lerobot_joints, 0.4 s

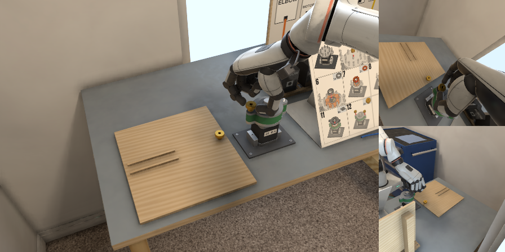R joints 23 -5 109 14 58 -69, 568 -111 123, 0 -2 -100, 96 28 0, 14, tips 24 41 155, 24 92 156, 9 61 105, -14 57 94, -31 56 84. Torso joints 300. Camera 107 315 635, 65 -35 -67, -53 -85 -7
{"j1.pos": 23.2, "j2.pos": -4.5, "j3.pos": 108.6, "j4.pos": 14.0, "j5.pos": 57.6, "j6.pos": -69.2, "grip.pos": 10, "thumb_x.pos": 24.2, "thumb_y.pos": 41.2, "thumb_z.pos": 154.9, "index_x.pos": 24.4, "index_y.pos": 91.8, "index_z.pos": 156.0, "middle_x.pos": 9.2, "middle_y.pos": 61.3, "middle_z.pos": 104.7, "ring_x.pos": -14.0, "ring_y.pos": 57.0, "ring_z.pos": 94.0, "little_x.pos": -30.6, "little_y.pos": 55.7, "little_z.pos": 84.4, "t1.pos": 300.3}

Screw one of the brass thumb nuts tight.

{"j1.pos": 26.1, "j2.pos": 1.5, "j3.pos": 102.1, "j4.pos": 16.5, "j5.pos": 72.0, "j6.pos": -94.2, "grip.pos": 5, "thumb_x.pos": 24.2, "thumb_y.pos": 46.2, "thumb_z.pos": 154.9, "index_x.pos": 24.4, "index_y.pos": 87.8, "index_z.pos": 157.0, "middle_x.pos": 9.2, "middle_y.pos": 61.4, "middle_z.pos": 104.7, "ring_x.pos": -14.0, "ring_y.pos": 57.0, "ring_z.pos": 94.0, "little_x.pos": -30.5, "little_y.pos": 55.7, "little_z.pos": 84.3, "t1.pos": 300.3}
